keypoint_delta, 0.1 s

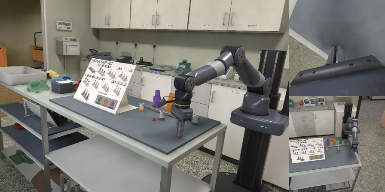R 176 388 901, 0 100 0, -31 0 95, 8. Base. Camera 421, 1 25 97, 100 -6 0

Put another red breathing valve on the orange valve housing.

R500500500498500507503500492 B500500500
